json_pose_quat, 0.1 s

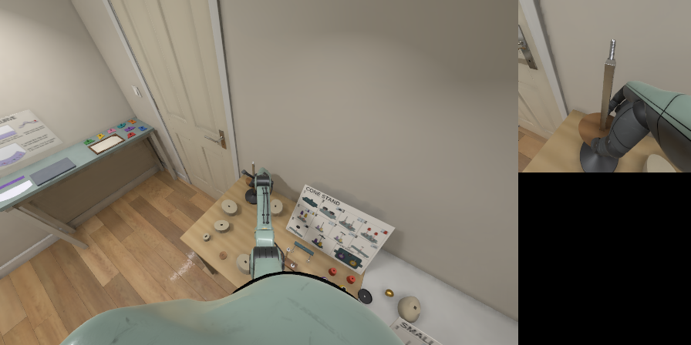R 689 385 169, 4 50 -87, 100 -7 0, 37, tips 19 18 148, 20 93 150, 8 54 76, -13 51 67. Base. Head 28 48. Camera 100 38 991, 59 32 -74, 47 -88 0
{"arm": {"position": [0.689, 0.385, 0.169], "rotation": [0.175, -0.708, -0.658, -0.189], "gripper": 0.037, "thumb": [0.019, 0.018, 0.148], "index": [0.020, 0.093, 0.150], "middle": [0.008, 0.054, 0.076], "ring": [-0.013, 0.051, 0.067]}, "base": [0.000, 0.000, 0.000], "head": [0.492, 0.834]}

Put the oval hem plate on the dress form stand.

{"arm": {"position": [0.689, 0.385, 0.126], "rotation": [0.174, -0.709, -0.656, -0.192], "gripper": 0.022, "thumb": [0.020, 0.030, 0.147], "index": [0.021, 0.081, 0.148]}}
